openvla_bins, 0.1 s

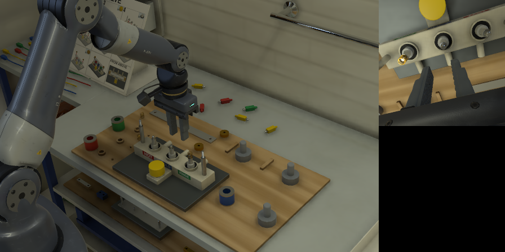R -27 17 1514, 8 81 58, -73 -35 59, 29. Base. Camera 1768, -7 -82 -57

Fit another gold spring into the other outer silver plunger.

121 122 144 128 128 128 76 128 128 128
